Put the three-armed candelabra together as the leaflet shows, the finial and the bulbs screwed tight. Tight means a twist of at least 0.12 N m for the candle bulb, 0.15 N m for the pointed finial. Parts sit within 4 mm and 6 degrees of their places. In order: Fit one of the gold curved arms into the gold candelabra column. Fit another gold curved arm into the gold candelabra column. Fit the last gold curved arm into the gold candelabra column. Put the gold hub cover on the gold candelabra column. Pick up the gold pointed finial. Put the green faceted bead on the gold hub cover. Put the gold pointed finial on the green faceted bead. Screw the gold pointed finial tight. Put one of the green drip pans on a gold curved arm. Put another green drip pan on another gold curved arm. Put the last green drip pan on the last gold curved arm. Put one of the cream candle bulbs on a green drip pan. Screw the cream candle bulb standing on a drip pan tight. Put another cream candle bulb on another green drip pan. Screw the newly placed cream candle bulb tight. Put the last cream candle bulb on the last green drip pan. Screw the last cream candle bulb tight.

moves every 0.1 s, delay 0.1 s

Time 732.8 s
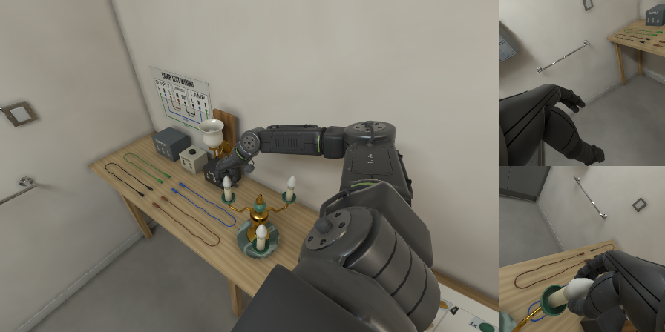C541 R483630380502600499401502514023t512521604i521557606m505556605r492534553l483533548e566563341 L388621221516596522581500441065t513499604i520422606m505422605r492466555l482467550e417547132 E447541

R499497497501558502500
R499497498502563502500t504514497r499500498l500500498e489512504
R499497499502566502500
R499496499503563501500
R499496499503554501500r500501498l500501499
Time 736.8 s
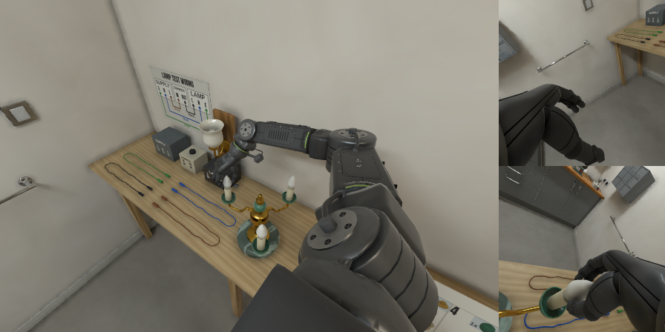C541 R483629380500600499406500465026t512518604i520558605m505557605r492534555l482533550e558569344 L388621221516596522581500441065t513499604i520422606m505422605r492466555l482467550e418546132 E447541

R500499499500528500500i499488497m499488496l501500498
R500498499500532501500r500500498l500500498
R500498498500525501500m500488495r500500498l500500498
Rt506524492i497489497r500500498l500500498
R500498499500506501500
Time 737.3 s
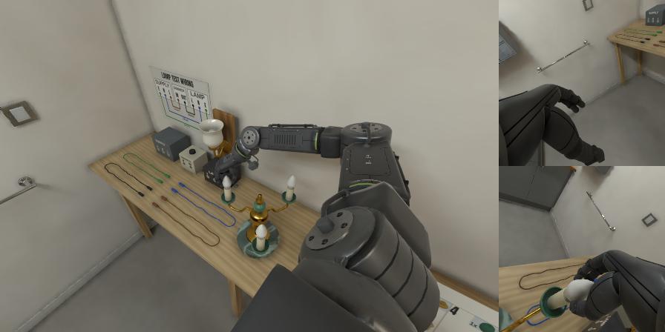C541 R482630380500600499400500498023t509521604i521557605m505556605r492534551l483533547e564565342 L388621221516596522581500441065t513499604i520422606m505422605r492466555l482467550e417547132 E447541

Rt509525492r500500498l500500498
R500498499
hold
R500498499500505500500t510525492r499501498l500501499
R500498499500512500500
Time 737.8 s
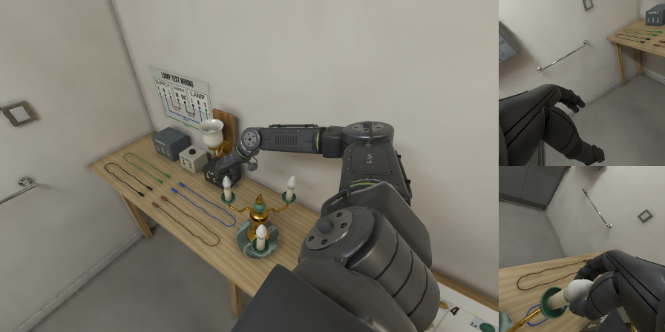C541 R482630380499600499400499503023t509520604i520557605m505556605r492534549l482533544e564564342 L388621221516596522581500441065t513499604i520422606m505422605r492466555l482467550e417547131 E447541

R500498499500515500500
hold
hold
hold
hold
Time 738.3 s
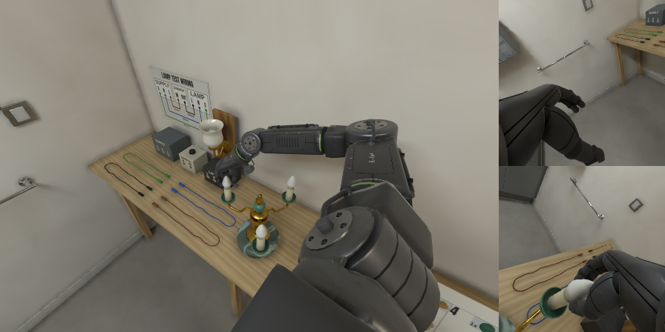C541 R482630380499600499401500516023t510520604i520557605m505556605r491535548l482534543e566562341 L388621221516596522581500441065t513499604i520422606m505422605r492466555l482467550e417547131 E447541

Rt510525491r500501499l500501499
R500498499501502500500
R500498499501509500500
R500498499501515500500
R500498498500514500500
hold
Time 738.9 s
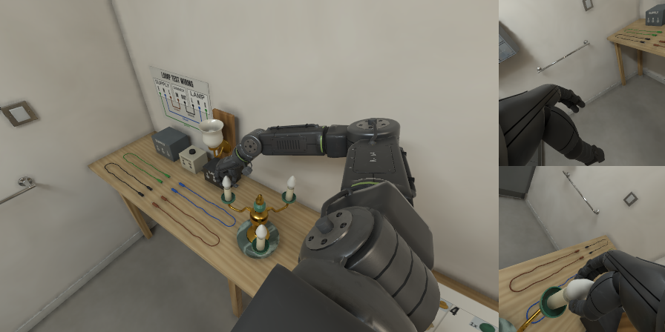C541 R483630380500600500403500526023t510521604i520557605m505556605r491536547l482535542e566562341 L388621221516596522581500441065t513499604i520422606m505422605r492466555l482467550e417547131 E447541

hold
Rt511525491i498488496
hold
hold
R500498498501512500500
R500498498501522500500
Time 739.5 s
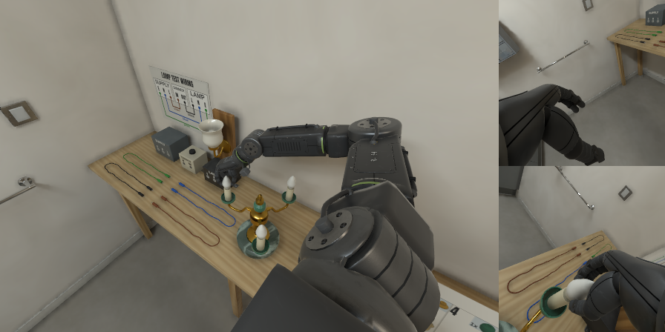C541 R483630379500600499405500530022t510521604i521556605m505556605r491536547l482535542e567561341 L388621221516596522581500441065t513499604i520422606m505422605r492466555l482467550e417547131 E447541

R500497498500522501500t512525491
R500497499500514501500
hold
R499497498
Rt514525491i497488496m499490496
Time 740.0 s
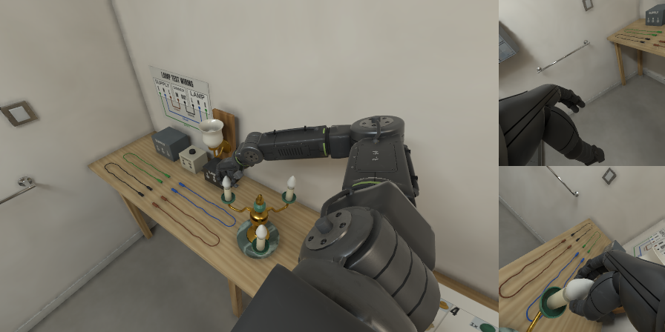C541 R483630380499600499413499549022t510521604i521556605m505555605r491536547l482535542e568560340 L388621221516596522581500441065t513499604i520422606m505422605r492466555l482467550e417546131 E447541

hold
hold
R499497497500512500500
R499497497500522500500
R499497497501522500500
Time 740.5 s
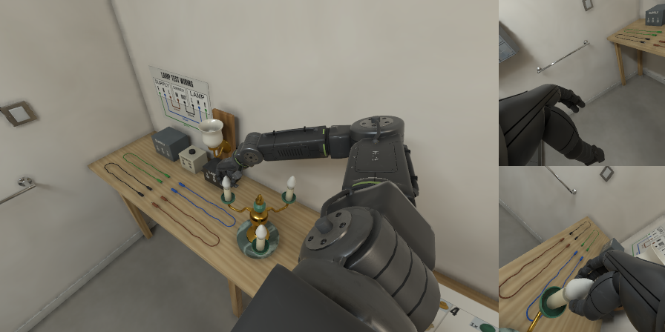C541 R483630380499600499416500554021t510521604i520556605m504554604r491536547l482535542e567560340 L388621221516596522581500441065t513499604i520422606m505422605r492466555l482467550e417546131 E447541

hold
Rt514524491i498487496m500494497
hold
hold
hold
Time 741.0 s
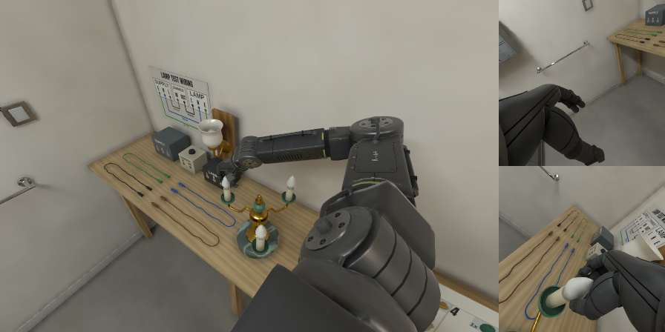C541 R483630380499600500425499566020t510522604i520557605m504552604r491536547l482535542e567561340 L388621221516596522581500441065t513499604i520422606m505422605r492466555l482467550e417546131 E447541

R497496496500512500500
R497496496500522500500
R497496496500522501500
Ri497486495
R497496497i497485495m500497500
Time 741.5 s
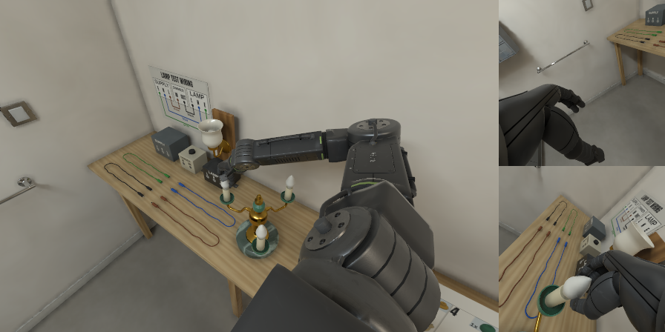C541 R483630379499600500437500577017t510524603i520557605m504550603r491536547l482535542e566562340 L388621221516596522581500441065t513499604i520422606m505422605r492466555l482467550e417546131 E447541

hold
Rm501500500
hold
Rt507511497i500493498m500501500
Rt499500500i500501500m499500500
Rt500499500m499501500
Rt501499500i500502500
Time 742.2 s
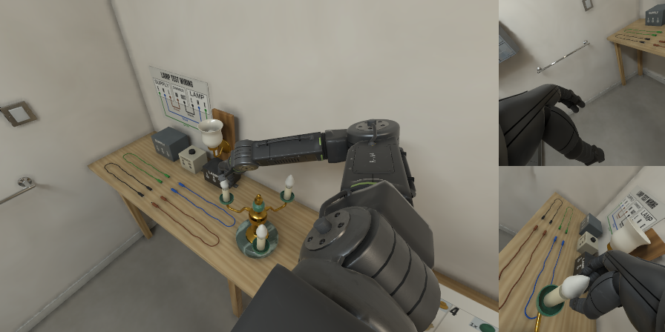C541 R483630380498600500441499581017t510523604i519557605m504549603r491536547l482535542e566562340 L388621221516596522581500441065t513499604i520422606m505422605r492466555l482467550e417547131 E447541

Rt503499500i500502500m500502500
Rt503499500i500503500m500503500
Rt504493500i500508500m500513501r500500502l500499503
Rt505490500i501509500m501518502r500499503
Rt504490500i501506500r500498506l501498505
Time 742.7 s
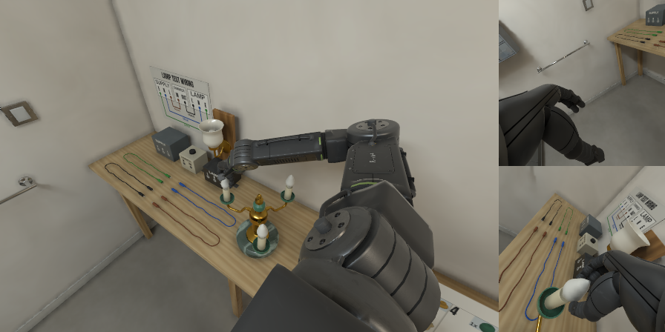C541 R482629380498600500441499581027t510518604i518562605m504554603r491536547l482535543e566562341 L388621221516596522581500441065t513499604i520422606m505422605r492466555l482467550e417547132 E447541

Rt501496500i501501500m501506501r500499505l500499503
Rt499500500r500500503
Rr500500502l500500501
Rr500500502l501500501
Rl501500501
Rl501500501
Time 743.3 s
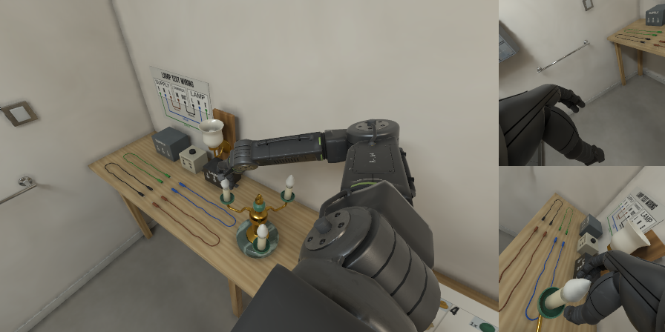C541 R482629380498600500441499581043t512511604i520567605m505567605r492534554l482533548e567562341 L388621221516596522581500441065t513499604i520422606m505422605r492466555l482467550e417547132 E447541

R501499499r500500501l500500502
R501498499
Rl500500501
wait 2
R500499498t500502500i500499500m500498500
R499499497t500507500i500497500m500497500
R498499495500496500500t500502500i500499500m500499500
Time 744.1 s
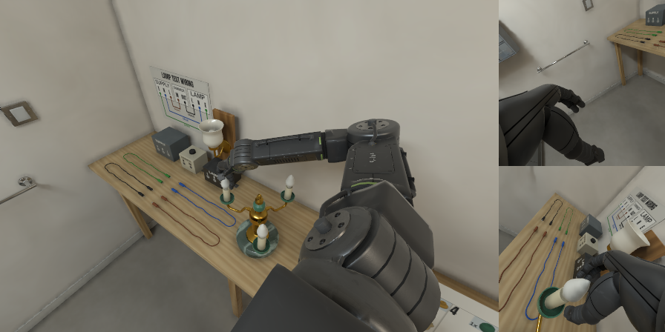C541 R483629380498600500441499581043t512511604i520567605m505567605r492534555l482533550e567562341 L388621221516596522581500441065t513499604i520422606m505422605r492466555l482467550e417547132 E447541

R498499495500490500500t501507500i500496500m500497500r500500499l500500499
R499499496500474499500t500498500i500501500m500501500r500499500l501500500
R500500497500458499500
R501499499500448500500m500501500r500500501
R501498502500444501500
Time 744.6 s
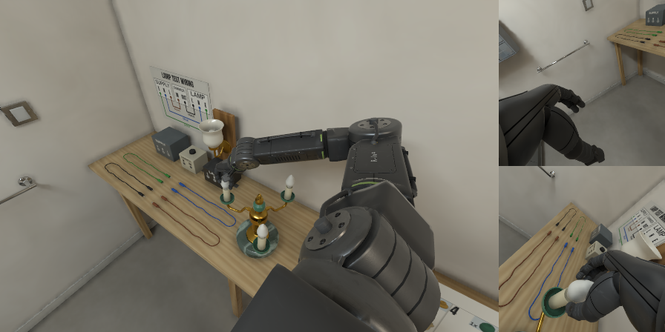C541 R482629378500600499424501565038t513515604i520565605m505565605r492533555l482533550e567561341 L388621221516596522581500441065t513499604i520422606m505422605r492466555l482467550e417547132 E447541

R501497503500442502500e488508505
R499497502500439502500
R498497501500440503500
R498497499499445503500
R499497498499458502500
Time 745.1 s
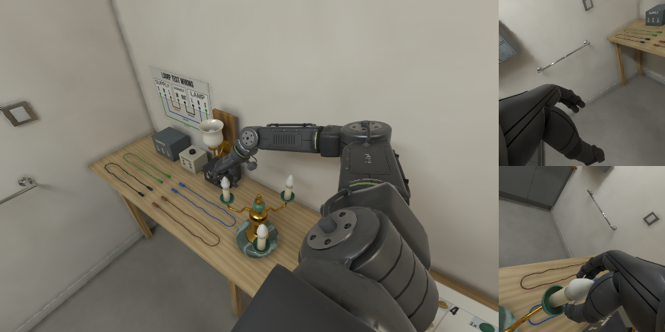C541 R482629379502600499400502499040t512513604i520566605m505566605r492534556l483533550e562565343 L388621221516596522581500441065t513499604i520422606m505422605r492466555l482467550e417547132 E447541

R500498498
R501499498500489500500
R501499499
hold
hold
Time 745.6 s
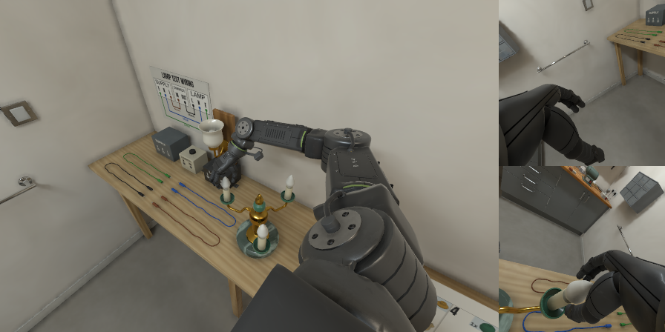C541 R482629379500600499411499455040t512513604i520566605m505566605r492534556l483533550e556570344 L388621221516596522581500441065t513499604i520422606m505422605r492466555l482467550e417546132 E447541

Rt500503500i500497500m500497500
R501500499t500505500i500495500m500495500
hold
R502500499t500504500i500496500m500496500
Rt500504500i500496500m500496500
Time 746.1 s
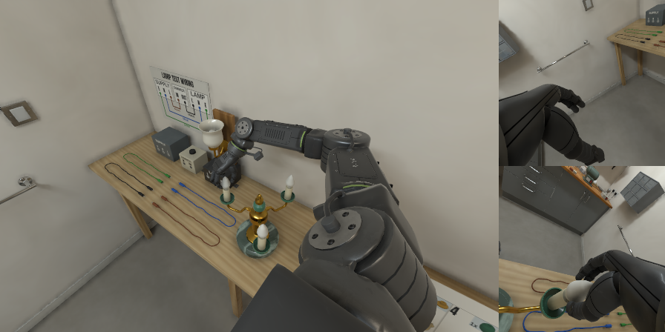C541 R482629379500600499411499455031t513517604i520561605m505561605r492534556l483533550e555570344 L388621221516596522581500441065t513499604i520422606m505422605r492466555l482467550e417547132 E447541

Ri500496500m500496500
Rt500503500i500498500m501500500
Rt500504499m500498499r500500499
Rt501513497i499494499m500493498r500500498l500500498
Rt502522493i499489497m499489496r500500497
Rt502523492i499487496m500488495l500500498
Rt502523492i499487496m500487495r500500498l500500498
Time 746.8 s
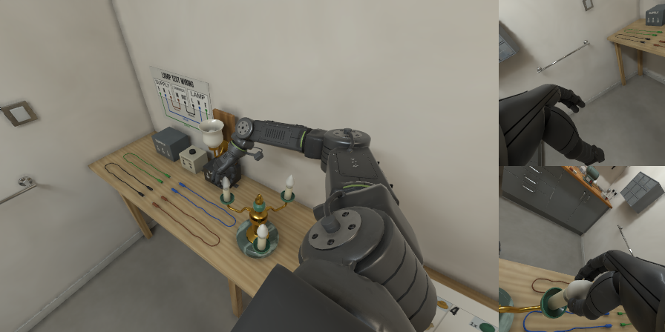C541 R482629379500600499411499455024t513522604i520558605m505558605r492534553l482533548e555570344 L388621221516596522581500441065t513499604i520422606m505422605r492466555l482467550e417547132 E447541

Rr500500498
Rr500500498l501500498
Rm499488496r500500498
hold
Rr500500498l500500498
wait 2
R501500500500508500500r500501498l500501499
R501500499500516500500
R501500499500516500500
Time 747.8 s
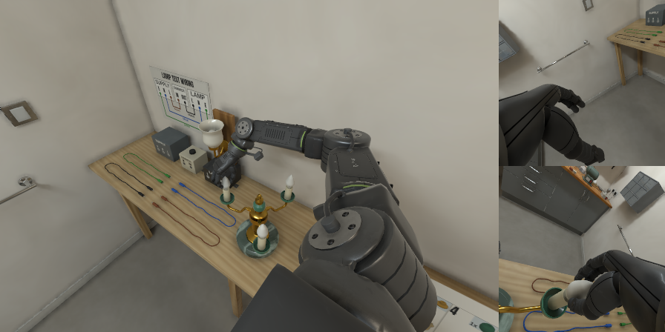C541 R482629379500600499411499455023t513522604i520558605m504558605r492533549l482533544e556570344 L388621221516596522581500441065t513499604i520422606m505422605r492466555l482467550e417547132 E447541

hold
Rt506523492m500487495r499501499l500501499
hold
hold
hold
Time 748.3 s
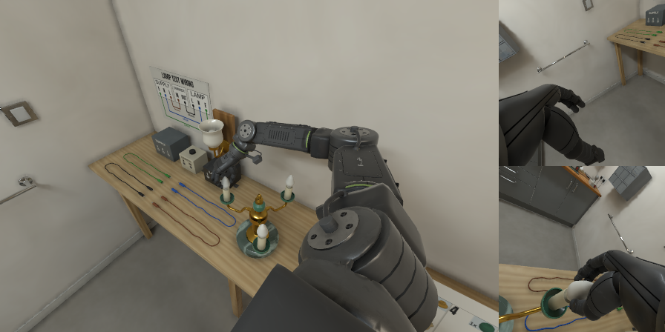C541 R482629379500600499405500469023t510522604i521557605m505558605r491535547l482535543e559568344 L388621221516596522581500441065t513499604i520422606m505422605r492466555l482467550e417547132 E447541

R501500500500509500500
R501500500500516500500t508523492r500501500
R501500500500516500500
hold
hold
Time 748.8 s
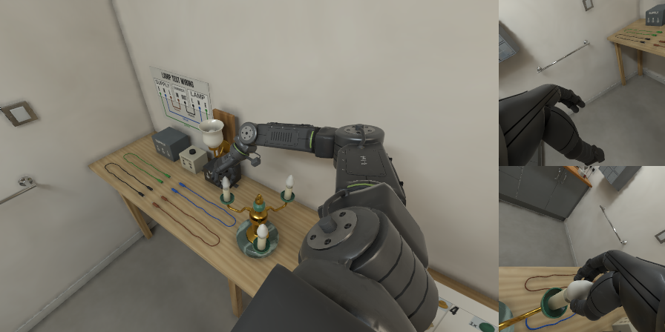C541 R482629379500600499402500482022t509522604i521557605m505558605r491536547l482535543e561566343 L388621221516596522581500441065t513499604i520422606m505422605r492466555l482467550e417547132 E447541

Rt511523492
hold
hold
R501500500501510500500t513524492i497488497
R501500499501517500500
R501500499500517501500
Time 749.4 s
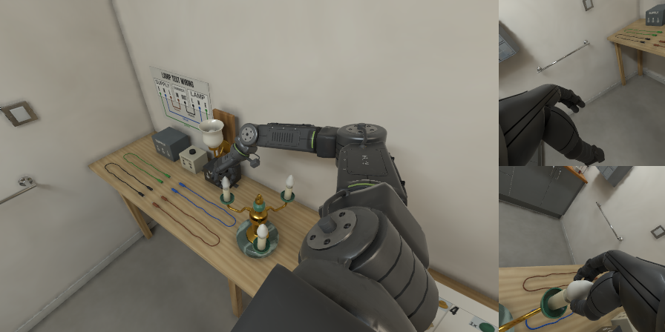C541 R482629379500600499401500488022t509522604i521556605m505558605r491536547l482535543e562566343 L388621221516596522581500441065t513499604i520422606m505422605r492466555l482467550e417547132 E447541

hold
hold
R501501501500502500500t513524491i496489496
hold
hold
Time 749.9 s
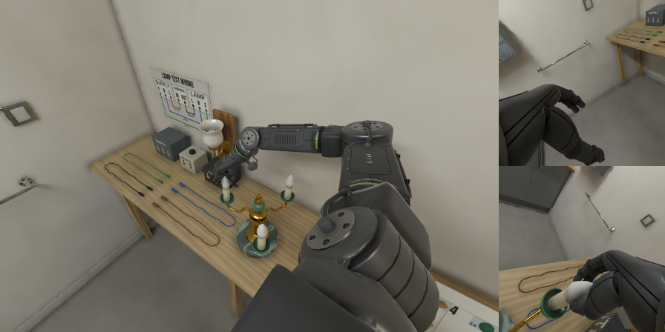C541 R482629379499600499400499499022t510522604i521556605m505558605r491536547l482535543e564564342 L388621221516596522581500441065t513499604i520422606m505422605r492466555l482467550e417547132 E447541

R501501500t508513497i499494498m500493498
Rt499500500i501499500m500501500
Rt500499500i501500500
Rt500499500i501501500m500502500
Rt501499500i500502500m500502500
Rt501498500i500502500m500503500
Rt502492500i499508500m500507500r500500501l500500502
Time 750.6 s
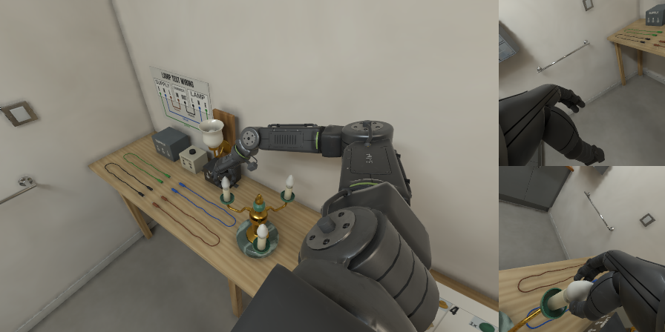C541 R482629379499600499400499500027t509520604i521558605m506560605r491536547l482535543e564564342 L388621221516596522581500441065t513499604i520422606m505422605r492466555l482467550e417547132 E447541

Rt503492500i499509500m500505500r500498505l500499503
Rt502495500i499506500m500502500r500499504l500498505
Ri499501500
R501499499500497500500t501501500r500500502l500500502
R501499499500492500500l501500501
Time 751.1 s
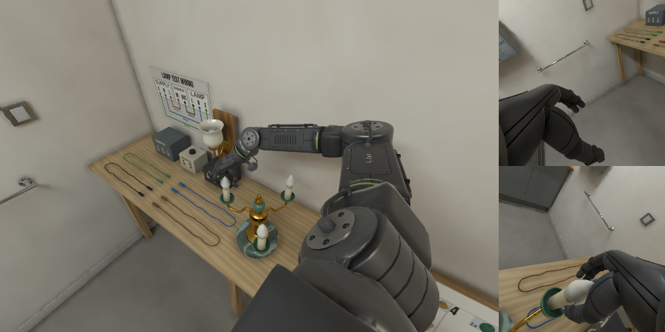C541 R482629378499600499400499500041t512512604i520567605m506566605r491534551l482533547e564564342 L388621221516596522581500441065t513499604i520422606m505422605r492466555l482467550e417547132 E447541

R500499500500481500500r500500502l501500501
R500500500500466500500r500500502
R500500500500456500500l500500501
R500499500500454500500l500500501e463519509
R500499499500462500500r500500501l500500501
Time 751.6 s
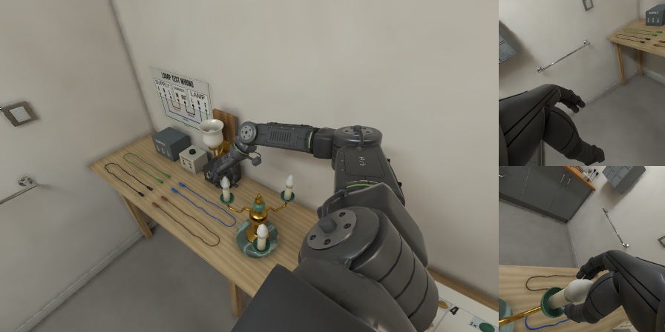C541 R482629379500600499405500470040t513513604i520566605m506565605r491534554l482533549e559568343 L388621221516596522581500441065t513499604i520422606m505422605r492466555l482467550e417547132 E447541

hold
R501498498500489500500
hold
hold
hold
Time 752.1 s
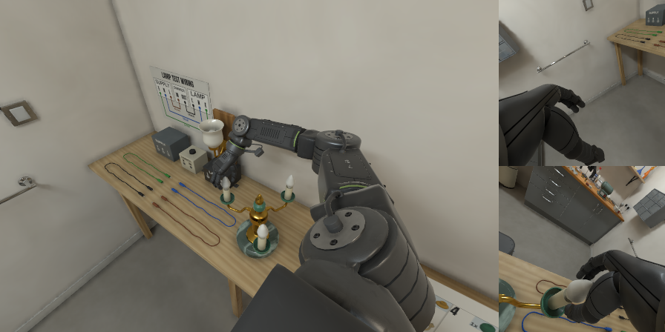C541 R482629379500600499420499440040t513513604i520566605m506565605r491534555l482533550e551571345 L388621221516596522581500441065t513499604i520422606m505422605r492466555l482467550e418546131 E447541

R500493500t500497500i500503500m500503500
R500485500
R500474499
R501465498
R502456497501502502500
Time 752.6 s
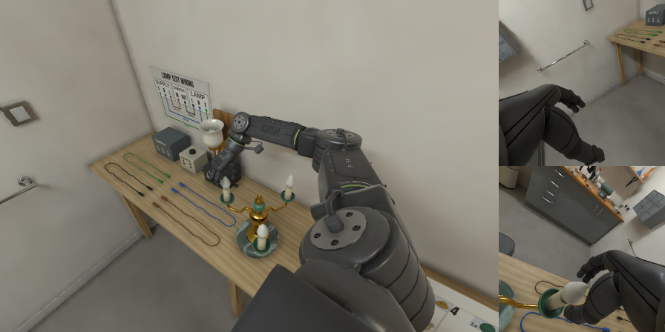C541 R482625379500600499420499440045t513511604i520568605m506568605r491534555l482533550e552570345 L388621221516596522581500441065t513499604i520422606m505422605r492466555l482467550e418546131 E447541

R502451496502505504500
R503454493504508509500
R503459489505512512500
R504464487506514515500
R504466485507515516500
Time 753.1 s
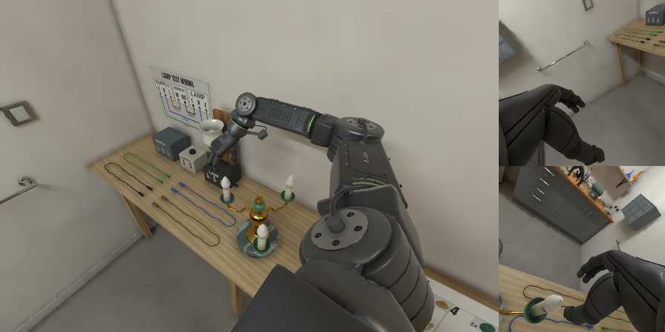C541 R482609378494600502417497445045t513510604i520569605m506568605r491534555l482533550e560562344 L388621221516596522581500441065t513499604i520422606m505422605r492466555l482467550e417546132 E447541

R503468485507515516500
R503470485506515516500
R503473487505514514500
R503477489505512513500
R502482491504509510500
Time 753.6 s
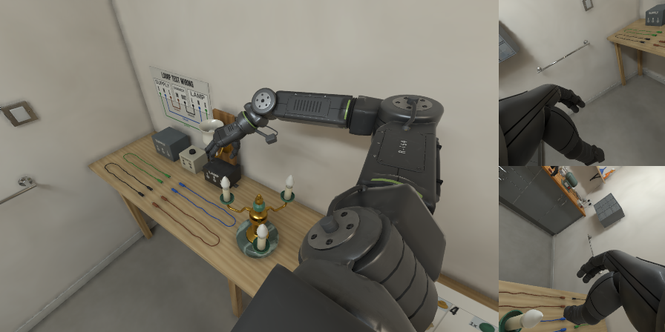C541 R482595372474595516409481463045t513510604i520569605m506568605r491534555l482533550e575547337 L388621221516596522581500441065t513499604i520422606m505422605r492466555l482467550e417547132 E447541

R502487493503507508500
R502492496
hold
hold
hold
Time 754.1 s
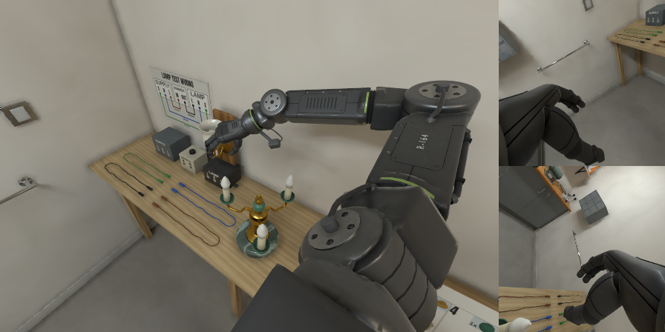C541 R483590370466591523408473471045t513510604i520569605m506568605r491534555l482533550e580540332 L388621221516596522581500441065t513499604i520422606m505422605r492466555l482467550e417547132 E447541

hold
hold
hold
hold
hold
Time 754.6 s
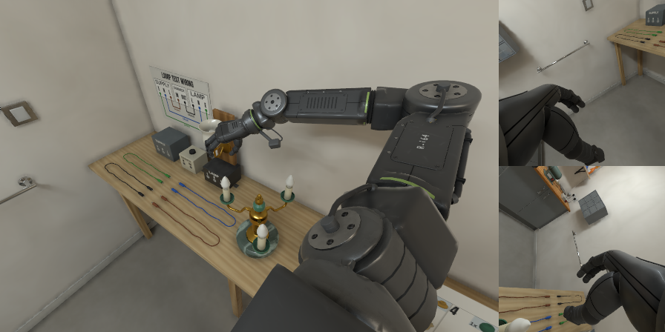C541 R483590370466591522408473471045t513510604i520569605m506568605r491534555l482533550e580540332 L388621221516596522581500441065t513499604i520422606m505422605r492466555l482467550e417547132 E447541

hold
hold
hold
hold
hold
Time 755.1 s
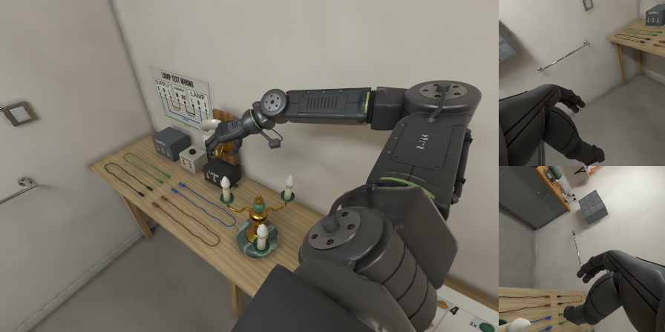C541 R483590370466591522408473471045t513510604i520569605m506568605r491534555l482533550e580540332 L388621221516596522581500441065t513499604i520422606m505422605r492466555l482467550e417547132 E447541

done
